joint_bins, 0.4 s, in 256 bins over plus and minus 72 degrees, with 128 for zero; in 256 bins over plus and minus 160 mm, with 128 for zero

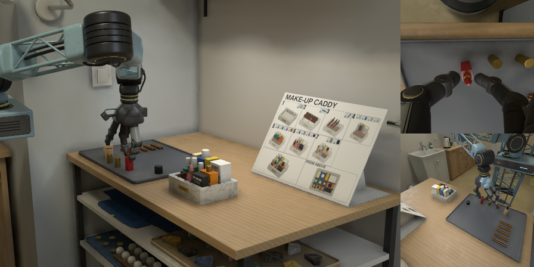R joints 65 77 79 134 -85 70 -25, 509 -15 72, -1 7 -100, -3 100 7, 24, tips 0 -24 176, 30 123 159, 0 23 178, -30 123 159. Torso joints 532. Camera -156 -1680 544, 48 85 -22, 87 -50 -1

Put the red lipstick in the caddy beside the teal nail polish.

128 128 128 128 128 128 128 22 128 132 128 128 128 128 128 123 128 128 127 128 128
